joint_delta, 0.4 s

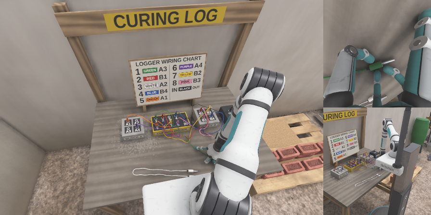R joints 37 58 121 2 2 168, 344 -216 0, -2 2 -100, -88 47 3, 32, tips 0 -24 133, 113 -37 129, 14 19 132, -14 20 132, -112 -36 130. Torso joints 884. Base. Camera 18 171 976, 63 -11 -76, -18 -98 0

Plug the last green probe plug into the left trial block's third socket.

R498502498482502519496t500504500i500500500m498497500r502498500l498499498 B500500500
